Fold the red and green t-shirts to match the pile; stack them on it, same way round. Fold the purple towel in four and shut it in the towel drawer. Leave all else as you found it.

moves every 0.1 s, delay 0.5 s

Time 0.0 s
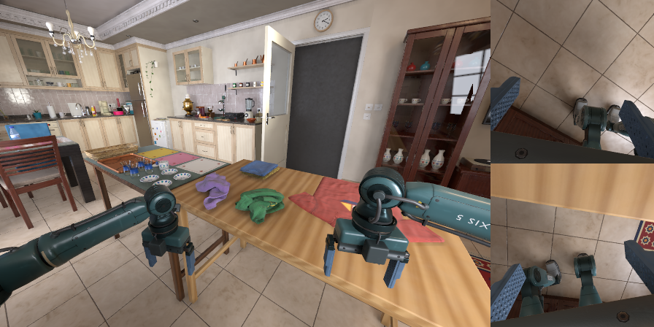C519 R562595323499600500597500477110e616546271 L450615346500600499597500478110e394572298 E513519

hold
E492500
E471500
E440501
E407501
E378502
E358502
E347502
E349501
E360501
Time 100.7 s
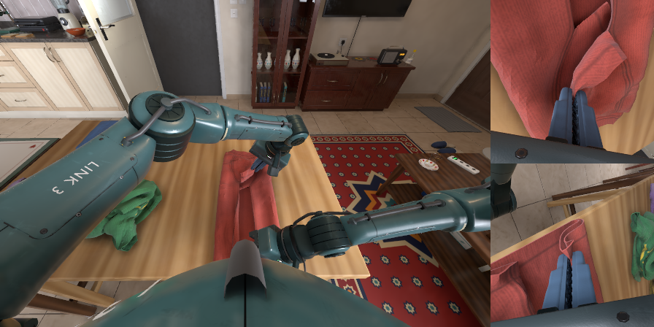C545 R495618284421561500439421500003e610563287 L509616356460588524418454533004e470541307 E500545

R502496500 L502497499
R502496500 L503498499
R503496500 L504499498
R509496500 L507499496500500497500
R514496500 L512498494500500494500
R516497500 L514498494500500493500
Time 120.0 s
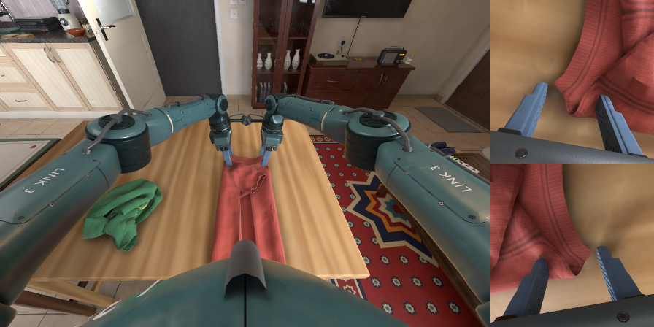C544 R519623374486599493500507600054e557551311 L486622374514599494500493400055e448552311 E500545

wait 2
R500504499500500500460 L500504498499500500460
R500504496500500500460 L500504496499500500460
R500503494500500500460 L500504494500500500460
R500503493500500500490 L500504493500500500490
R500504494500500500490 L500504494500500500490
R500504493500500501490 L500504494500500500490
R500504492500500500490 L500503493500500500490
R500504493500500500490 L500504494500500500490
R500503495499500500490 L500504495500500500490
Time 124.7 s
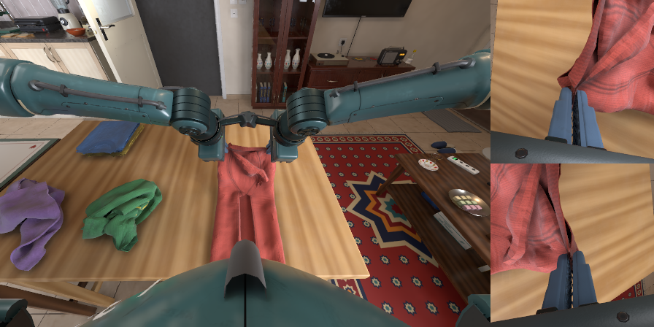C545 R519587347486583553500446584004e596517298 L487587347514583554500554416004e408522300 E500545

R500500504 L500500504 B496500500
R500499505 L499499505 B495500500
R500500506 L499500506 B494500500
R500500507 L500500507 B493500500
R500500508 L500500509e504497501 B491500500
R500500510 L500500510 B490499500
R500500511 L500499510 B489499500
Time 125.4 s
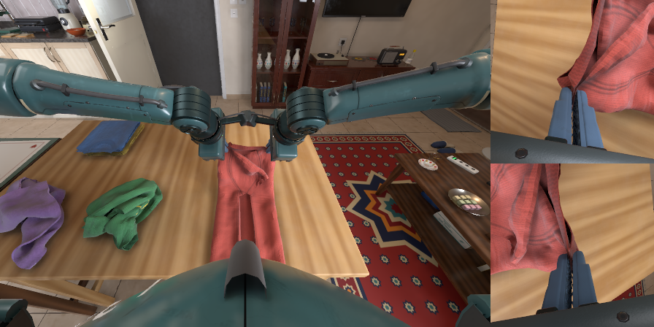C545 R519587348486583553500446584004e595518298 L487587348514583554500554416004e408522300 E500545

R499499511 L500500511 B489500500
R499499512 L499500513 B488500500
R499500513 L499500513 B487500500
R500500514 L500500514 B486500500
R500500515 L500500515 B486500500
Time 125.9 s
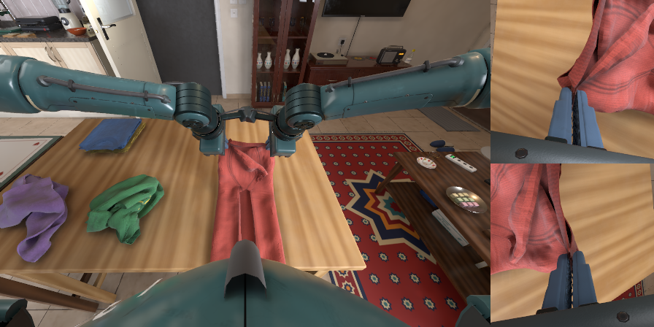C545 R519587352486583553500446584004e594518298 L486587353514583554500554416004e410522300 E500545

R500500516e493499503 L499500515 B485499500
R500500517 L499500516 B484499500
R500499516 L500499516 B484500500
R499499516 L500499517 B483500500
R499500517 L499500518 B483500500
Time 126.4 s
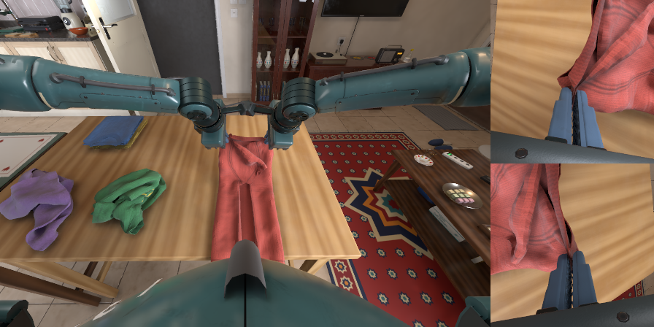C545 R519587359486583553500446584004e592520300 L486587360514583554500554416004e411523302 E500545

R500499518 L499500517 B483499500
R500500518 L500500517 B483499500
R499500518 L500500518 B482499500
R499499518 L500500518e510500504 B482500499
R499499517 L499500517 B482500499
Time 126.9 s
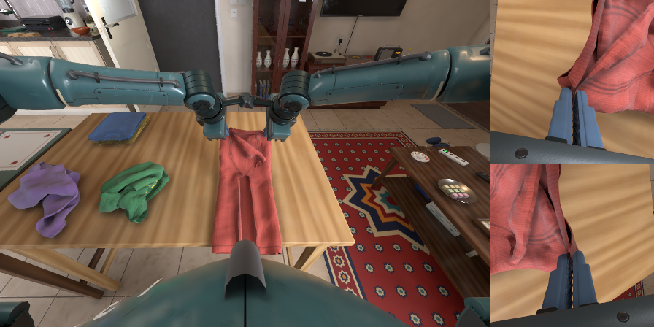C545 R519587367486584553500446584004e589520302 L486587367514583554500554416004e413524303 E500545

R500500518 L499499518 B483500500
R500500518 L499500517 B483500500
R500500517 L499500517 B483500500
R499500516 L500500516 B484499500
R499499516501500500500e489502504 L500499516 B484499500
